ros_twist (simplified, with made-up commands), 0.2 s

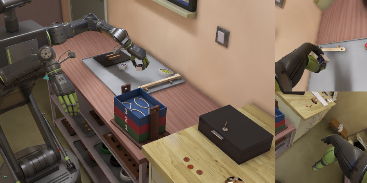R 559 -29 274, 0 0 -100, 100 0 0, 96, tips 15 -12 123, 21 106 124, 4 106 125, -13 107 122, -28 104 102. L 289 590 127, -12 25 -96, -88 -48 -1, 30, tips 15 -26 124, 24 -70 125, 7 -71 125, -10 -42 56, -22 -41 51. Base. Camera 1657 -608 1108, -64 55 -54, 65 76 0

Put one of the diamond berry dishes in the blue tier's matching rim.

right_twist: {linear: {x: 0.002, y: 0.000, z: -0.001}, angular: {x: 0.00, y: 0.00, z: 0.00}}
right_gripper: {position: 0.096}
right_thumb: {thumb_x: 0.000, thumb_y: 0.000, thumb_z: 0.000}
right_index: {index_x: 0.000, index_y: 0.000, index_z: 0.000}
right_middle: {middle_x: 0.000, middle_y: 0.000, middle_z: 0.000}
right_ring: {ring_x: 0.000, ring_y: 0.000, ring_z: 0.000}
right_little: {little_x: 0.000, little_y: 0.000, little_z: 0.000}
left_twist: {linear: {x: 0.165, y: -0.110, z: 0.052}, angular: {x: -0.03, y: 0.02, z: -0.70}}
left_gripper: {position: 0.015}
left_thumb: {thumb_x: 0.000, thumb_y: 0.000, thumb_z: 0.000}
left_index: {index_x: 0.000, index_y: 0.000, index_z: 0.000}
left_middle: {middle_x: 0.000, middle_y: 0.000, middle_z: 0.000}
left_ring: {ring_x: 0.000, ring_y: 0.000, ring_z: 0.000}
left_little: {little_x: 0.000, little_y: 0.000, little_z: 0.000}
cmd_vel: {linear: {x: 0.000, y: 0.000}, angular: {z: 0.00}}
